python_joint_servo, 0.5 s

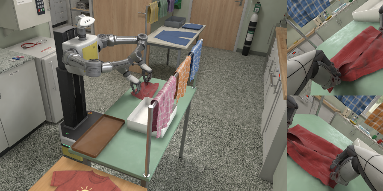R joints 89 52 -83 113 -124 73 -91, 587 -82 854, 3 2 -100, 100 0 3, 7, tips 17 39 134, 27 64 137, 6 61 136, -11 64 132. L joints 73 59 -81 131 40 -80 96, 596 130 855, 2 -2 -100, -100 0 -2, 0, tips 16 -36 135, 26 -50 134, 5 -52 136, -11 -52 132. Torso joints 594. Base. Camera 1291 -1656 1847, -32 80 -51, 92 39 4
right.servo_j([1.557, 0.904, -1.457, 1.978, -2.171, 1.281, -1.594])
right.gripper.move(0.007)
right.move_thumb(0.017, 0.039, 0.134)
right.move_index(0.027, 0.064, 0.137)
right.move_middle(0.006, 0.061, 0.136)
right.move_ring(-0.011, 0.064, 0.132)
left.servo_j([1.275, 1.022, -1.413, 2.291, 0.701, -1.389, 1.678])
left.gripper.move(0.000)
left.move_thumb(0.016, -0.036, 0.135)
left.move_index(0.026, -0.050, 0.134)
left.move_middle(0.005, -0.052, 0.136)
left.move_ring(-0.011, -0.052, 0.132)
torso.move(0.594)
base.move(0.000, 0.000, 0.000)

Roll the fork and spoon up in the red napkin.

right.servo_j([1.555, 0.876, -1.463, 1.945, -2.176, 1.283, -1.602])
right.gripper.move(0.045)
right.move_thumb(0.013, 0.019, 0.133)
right.move_index(0.026, 0.082, 0.136)
right.move_middle(0.006, 0.081, 0.135)
right.move_ring(-0.011, 0.082, 0.132)
left.move_thumb(0.020, -0.070, 0.121)
left.move_index(0.021, -0.037, 0.128)
left.move_middle(0.005, -0.042, 0.131)
